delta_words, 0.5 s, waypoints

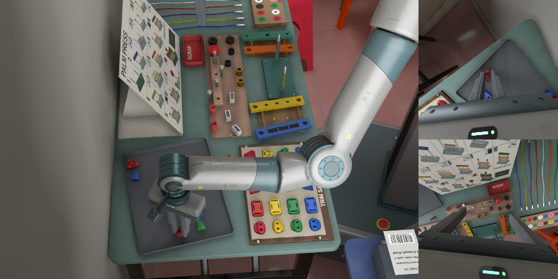R -16 1052 1276, 0 100 0, 32 0 95, 128. L -94 1272 674, 0 100 -1, -92 0 40, 18. Camera 2029, -1 80 60, 100 2 0

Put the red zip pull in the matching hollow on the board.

R right 0 tipaway 0 L right 50 up 20 away 49 cw 28 close 3
